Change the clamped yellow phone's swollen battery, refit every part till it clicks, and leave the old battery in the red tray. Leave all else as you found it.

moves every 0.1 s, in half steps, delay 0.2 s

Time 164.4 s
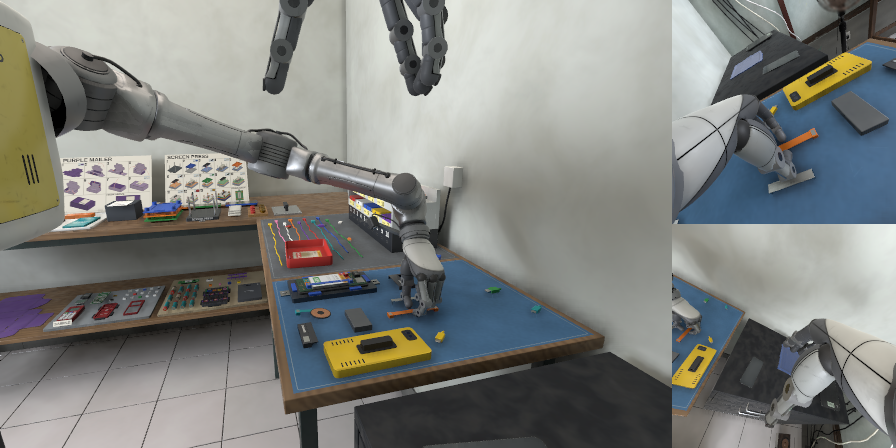C515 R503489327500600500600500505103t509490633i525612635m507613635r489613631e482453240 L538590410487599493471503596007t517466622i518432624m507453580r489456571e459513459

L498498499t501496500
Lt501494500i501506500
Lt501494500i501506500
Lt500498500i500506500
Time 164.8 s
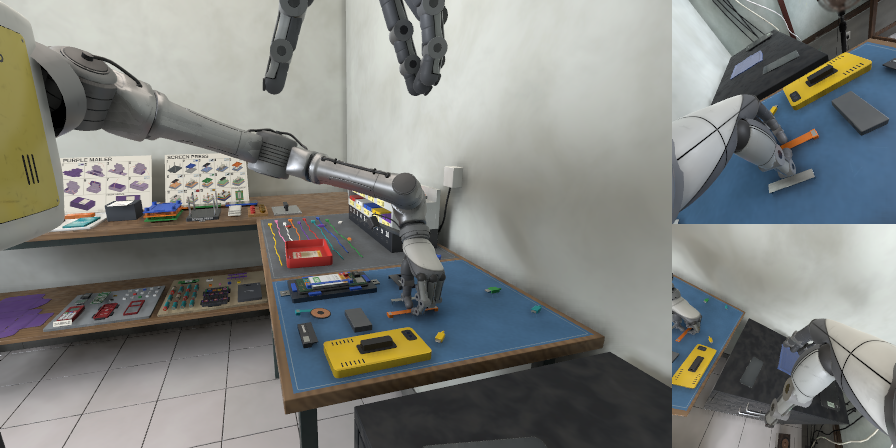C515 R503490327500600500600500505103t509490633i525612635m507613635r489613631e482453240 L538590410487599493471503596001t518462622i519437624m507453580r489456571e459513459

Lt500497499i500503498r500500499
Lt500497498i500503497m500500497r500500497
hold
Lm500500496r500500497
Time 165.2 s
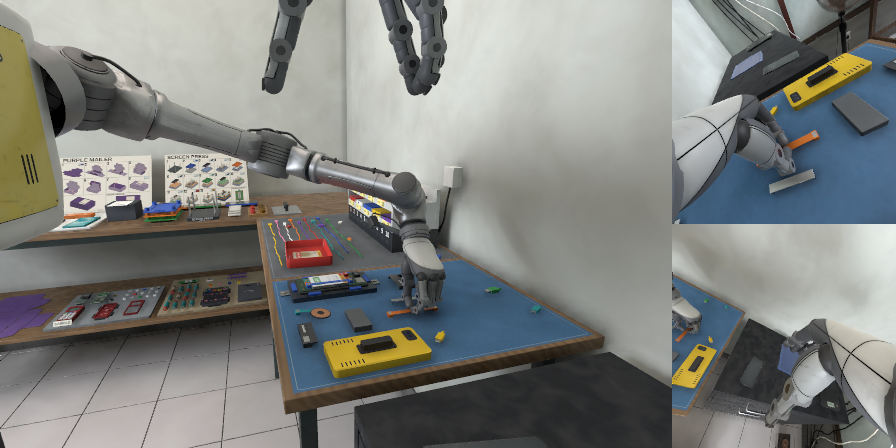C515 R503489327500600500600500505103t509490633i525612635m507613635r489613631e482453240 L538590410488599493471503596000t518460623i519441624m507453580r489456571e460512459

Lm500500497r500500497
hold
hold
L498498499
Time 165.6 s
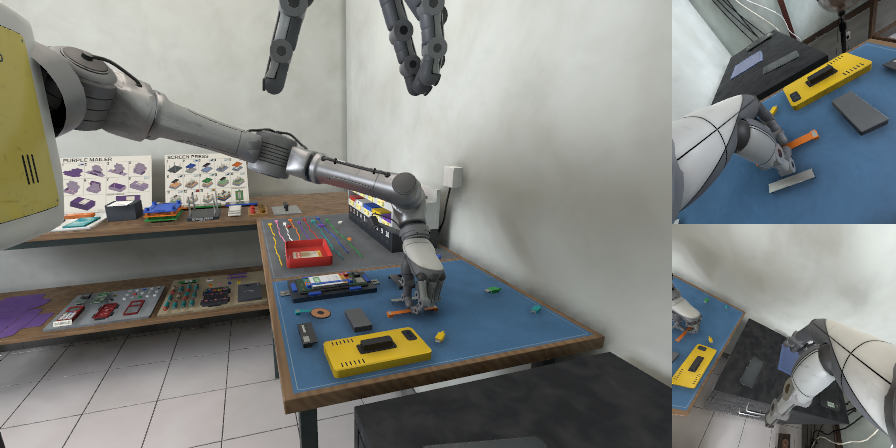C515 R503490327500600500600500505103t509490633i525612635m507613635r489613631e482453240 L538590411488599493471503596000t518460622i519440623m507453575r489456567e459513459

L498494499
L498490499
L498486499
L497484497
L497482497
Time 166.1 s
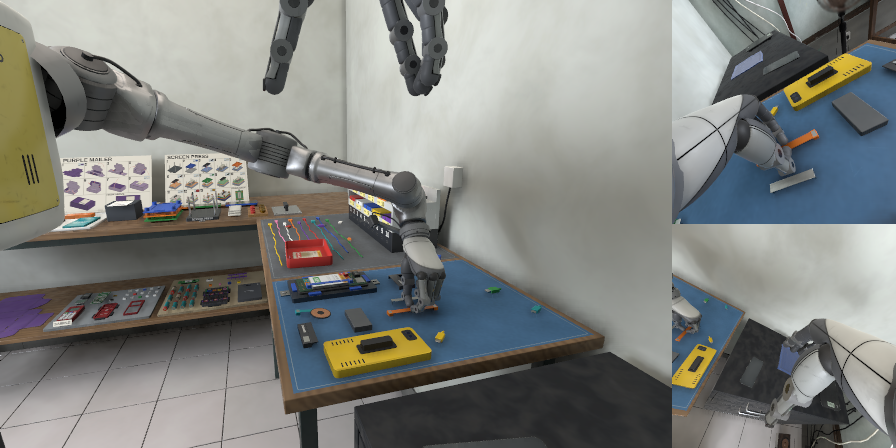C515 R503490327500600500600500505103t509490633i525612635m507613635r489613631e482453240 L538589411487599493471503596000t518460622i519440623m507453575r489456566e459512459

L498480499
L498482499
L498488499
hold
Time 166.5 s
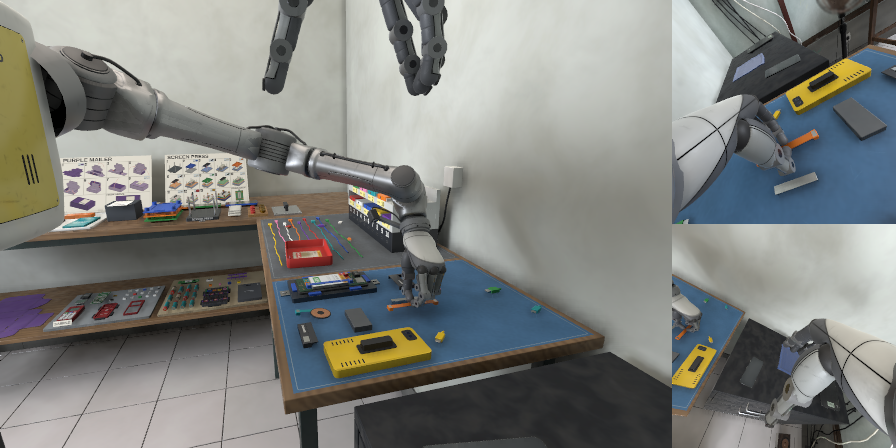C515 R503489327500600500600500505103t509490633i525612635m507613635r489613631e482453240 L538586411488599493471503596000t518460622i519440623m507453575r489456566e459511460

hold
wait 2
L490478502
L478460510
L451460529e463470547
